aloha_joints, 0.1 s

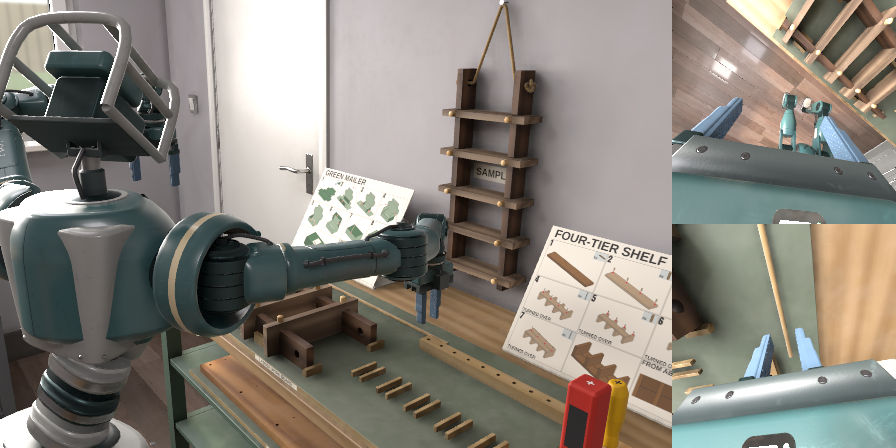R joints 88 38 -97 52 -87 82 -54, 600 -359 66, 0 -1 -100, 92 -39 1, 32. L joints 149 46 -124 98 -52 97 -138, 408 254 356, 0 0 -100, 0 -100 0, 110. Torso joints 350. Base. Camera -585 -759 643, 84 45 -28, 47 -88 0
[2.594, 0.804, -2.173, 1.708, -0.901, 1.699, -2.406, 1.00, 1.534, 0.670, -1.697, 0.907, -1.511, 1.434, -0.938, 0.29, 0.350, 0.000, 0.000, 0.000]

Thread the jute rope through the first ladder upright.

[2.594, 0.805, -2.173, 1.709, -0.901, 1.699, -2.406, 1.00, 1.501, 0.668, -1.696, 0.897, -1.511, 1.397, -0.921, 0.20, 0.350, 0.000, 0.000, 0.000]
